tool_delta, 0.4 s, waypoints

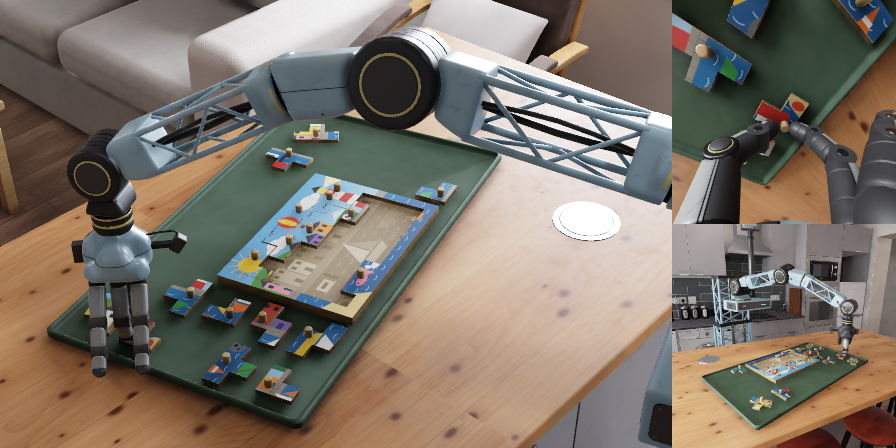R -347 1121 1314, 1 100 -8, 7 -8 -99, 13, tips 0 -19 176, 30 120 161, 0 17 178, -30 124 157. Base. Camera 1160, -1 58 81, 100 3 0

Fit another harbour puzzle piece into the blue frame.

R500500500500500500487t500503499i500501499m500494499r500497503 B500500500
